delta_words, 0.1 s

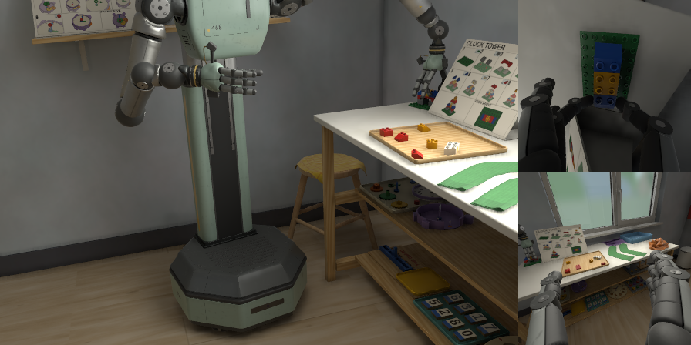R -29 232 1432, 99 7 -12, -12 2 -99, 126, tips 0 -75 145, 23 74 147, 0 74 147, -23 74 147. L 661 428 2017, -2 100 -5, 91 4 41, 30, tips 0 25 143, 23 -79 145, 0 -23 145, -23 -77 145. Base. Camera 1253, -2 34 94, 100 7 0

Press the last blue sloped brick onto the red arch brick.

R right 0 tipaway 0 L left 3 up 15 near 1 tipaway 0 open 25t500515501i500484490m500485501r500486492 B500500500
